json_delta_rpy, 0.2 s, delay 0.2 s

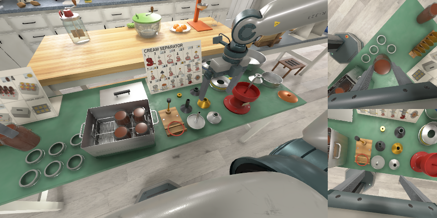R 421 -362 260, 0 0 -100, 0 -100 0, 128. L 498 442 260, 0 0 -100, 61 79 0, 66. Base. Camera 126 -23 651, 58 -20 -79, -32 -95 0

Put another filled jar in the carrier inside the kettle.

{"right": {"position": {"x": 0.1, "y": -0.3, "z": -0.1}}, "left": {"position": {"x": 9.8, "y": -48.2, "z": 6.8}, "grip": 0.44}}
